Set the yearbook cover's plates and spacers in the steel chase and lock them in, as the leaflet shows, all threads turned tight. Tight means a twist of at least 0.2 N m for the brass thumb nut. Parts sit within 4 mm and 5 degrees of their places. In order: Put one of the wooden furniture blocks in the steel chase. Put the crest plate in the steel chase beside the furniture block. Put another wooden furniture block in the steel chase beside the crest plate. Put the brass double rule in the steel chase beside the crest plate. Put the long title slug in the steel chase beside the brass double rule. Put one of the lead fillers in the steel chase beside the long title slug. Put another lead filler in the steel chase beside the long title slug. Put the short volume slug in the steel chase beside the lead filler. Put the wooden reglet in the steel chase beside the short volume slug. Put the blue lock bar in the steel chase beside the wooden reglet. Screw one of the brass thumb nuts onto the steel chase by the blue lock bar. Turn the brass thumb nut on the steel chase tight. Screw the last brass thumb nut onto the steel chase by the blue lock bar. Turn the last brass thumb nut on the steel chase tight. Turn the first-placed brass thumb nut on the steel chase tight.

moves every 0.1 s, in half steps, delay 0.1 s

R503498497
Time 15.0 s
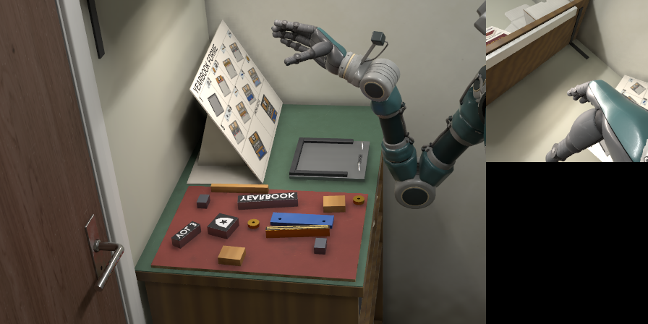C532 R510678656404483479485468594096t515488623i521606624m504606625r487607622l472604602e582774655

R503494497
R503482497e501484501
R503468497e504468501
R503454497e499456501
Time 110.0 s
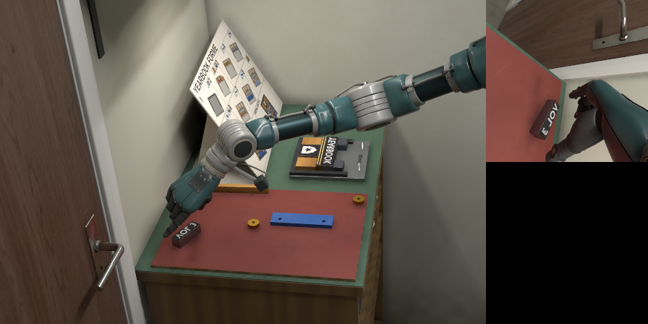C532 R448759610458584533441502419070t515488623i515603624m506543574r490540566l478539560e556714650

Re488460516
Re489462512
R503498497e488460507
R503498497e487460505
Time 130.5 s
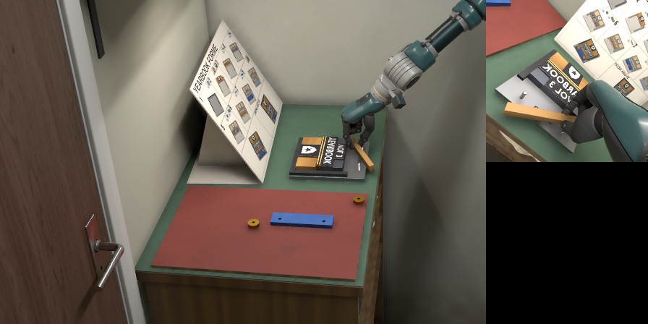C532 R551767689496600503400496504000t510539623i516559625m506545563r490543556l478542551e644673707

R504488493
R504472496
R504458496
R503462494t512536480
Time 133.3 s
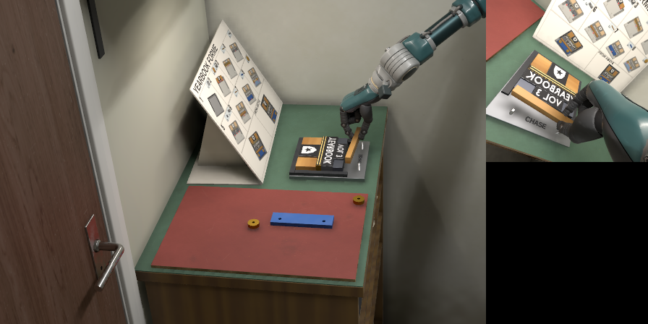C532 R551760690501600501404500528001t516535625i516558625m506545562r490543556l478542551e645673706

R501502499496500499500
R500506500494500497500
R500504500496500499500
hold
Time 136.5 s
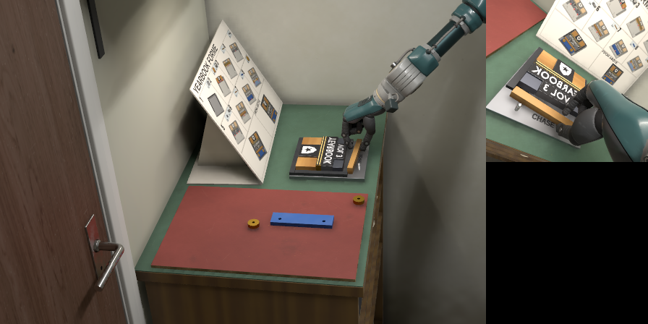C532 R551767688488599502404487525009t515530625i516563625m506545563r490543556l478542551e646675706

R507496493508494527500m500498506r500498506l501497504
R505496494509496528500t500500499m500500507l501499505
R507496496508496529500
R507496496508494529500m500501504r500500502l500501503e507508498
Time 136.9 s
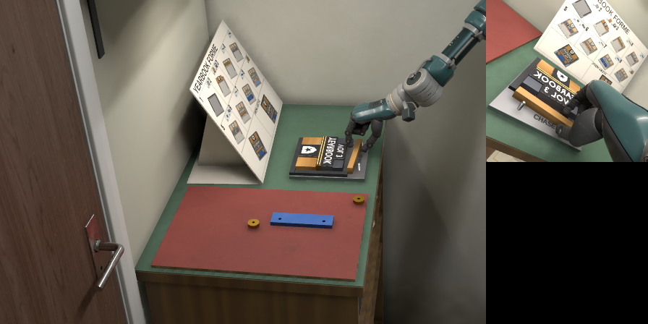C532 R552766687468594508408467521009t515529624i515564625m507543570r490540562l479539557e651678705

R505498494508494529500r500500502l500500502e493500504
R500498494507494528500m500500502r500500502e479500505
R494498495506494525500r500500502
R484498496505496515500
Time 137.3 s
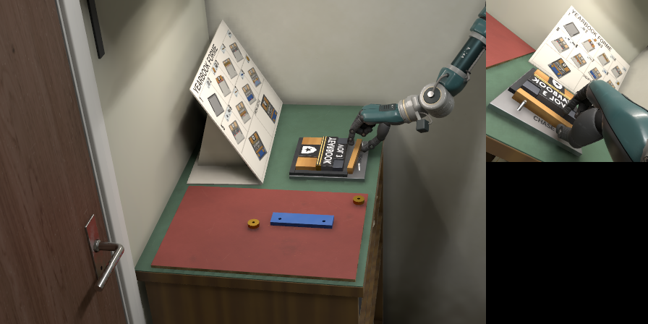C532 R552765687448585510416448515009t515529624i515564625m507543573r490540565l478539559e648678706

R476496499502498507500e471504508
R473498502e472502507
R477500501e478502506
R486498500e489502503
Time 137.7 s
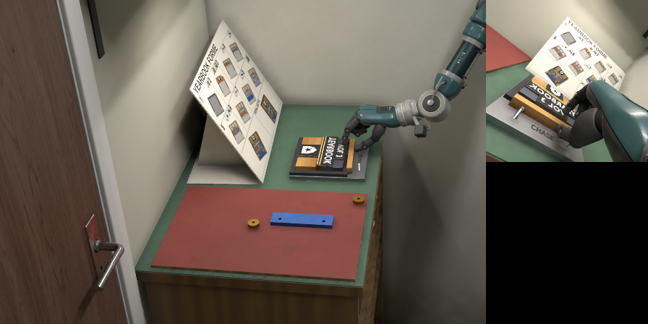C532 R547765687444582510419443513009t515529624i515564625m507543574r490540566l478539559e642679707

Re496502502
Rt500502500
hold
R500498497t500498500i500504500
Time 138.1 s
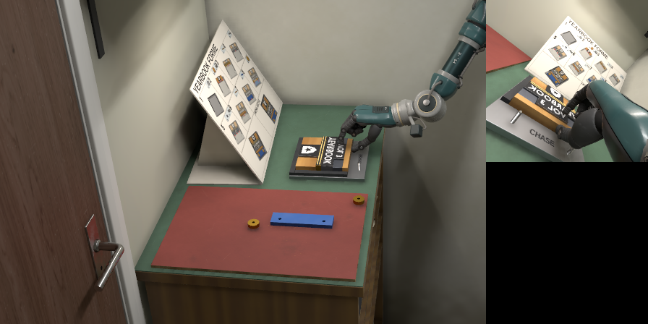C532 R546765687444582510419443513011t515528624i515564625m507543574r490540566l478539559e642679707

R507490496t500491500i500510500
R514478497500500497500t500483500i500515500
R511460497498502487500t500482500i500517500
R504448496497502480500t500486500i500514500
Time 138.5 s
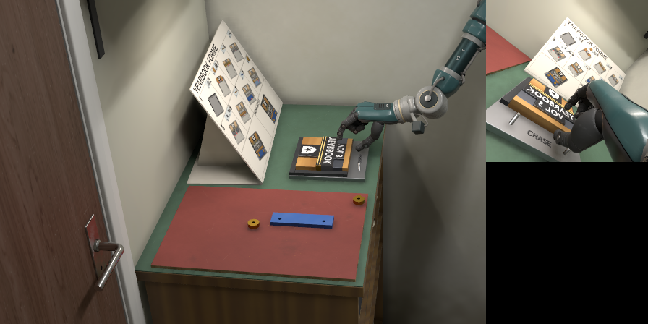C532 R547761687448585510417447514034t515513624i515580625m507543574r490540566l478539559e648676706

R491444483498498476500
R481452465498492473500
R468474440499488477500
R456496421501484482500
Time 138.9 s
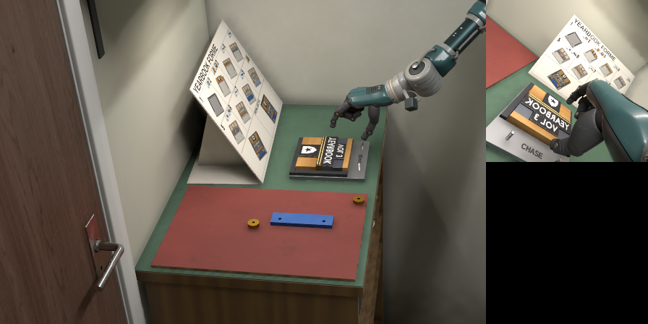C532 R544752680463593507408462511045t515505624i515588625m507543574r490540566l478539559e648672706

R446508403504478481500
R441512390506470479500
R441512384509456478500
R443510389511442480500
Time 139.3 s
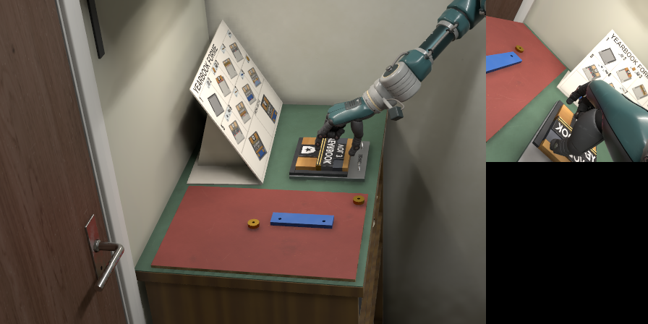C532 R533754658476597504404477488045t515505624i515588625m507543574r490540566l478539559e628681708

R449508400512432484500
R456506409511428488500e413520487
R462506421510426490500
R465504429510426493500
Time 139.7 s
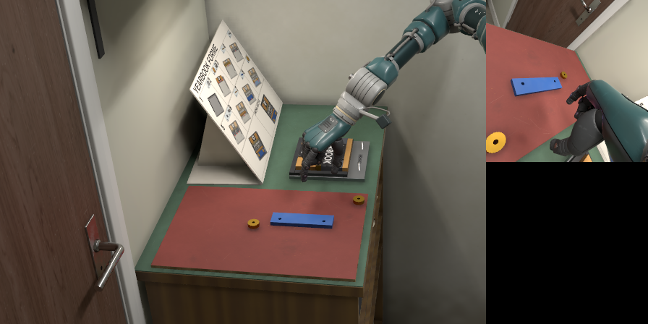C532 R522756639484599503421490439045t515505624i515588625m507543574r490540566l478539559e608687705

R469506430511426494500
R470504433511428497500
R475504439510434498500
R480504448508444500500
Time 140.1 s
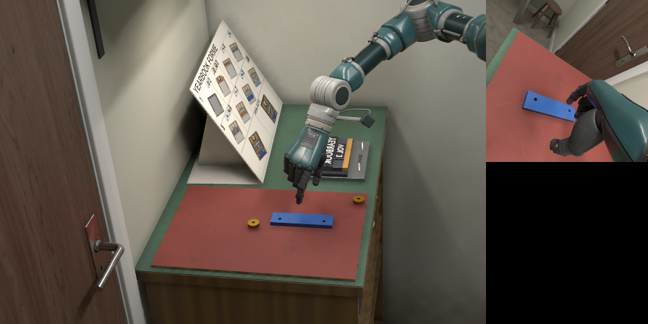C532 R516757625486599504462498408045t515505624i515588625m507543574r490540566l478539559e590688698

R488514464507460501500
R492522476504476501500
R498516487501488501500
hold
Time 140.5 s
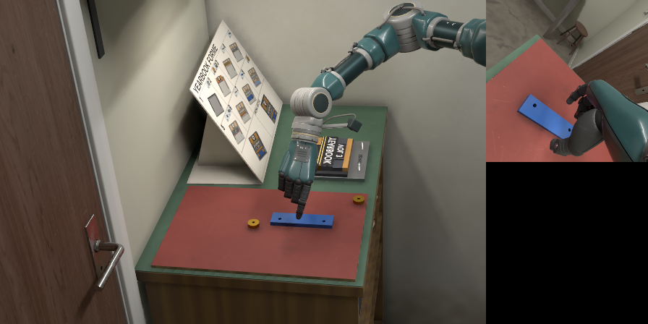C532 R513761620485599504482502402045t515505624i515588625m507543574r490540566l478539559e583691694

hold
hold
hold
R501510499t500506500i500494500
R503518497t500511500i500488500
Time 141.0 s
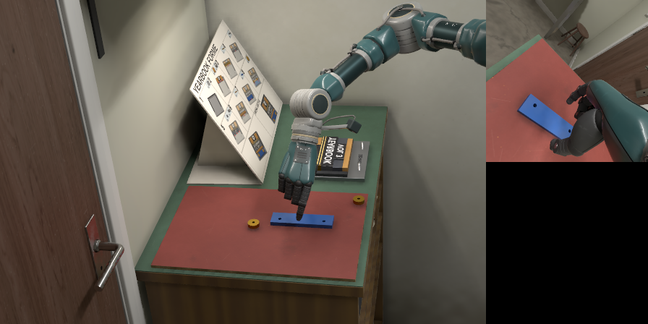C532 R513761620485599504482501402045t515505624i515588625m507543574r490540566l478539559e583692694

R503522497t500505500i500495500
R501522499t501519498i501482498m500500498r500500498l501500499
R501524499t500501500i500497500m500500501r500500501l501500501
R503524497t500499500i500499500m500500501r500500501
